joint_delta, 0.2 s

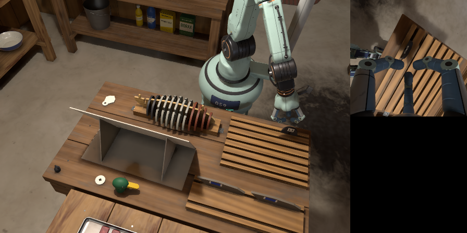R joints -36 -4 135 22 30 16, 234 265 970, 1 36 -93, 100 1 2, 20, tips 0 -18 132, 15 9 132, -15 9 132. Torso joints 230. Base. Camera 1077 29 1882, -61 -17 -77, -29 96 2

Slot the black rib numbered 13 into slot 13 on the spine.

R484535505540454483501t500500500i500500500m500500500 B500500500
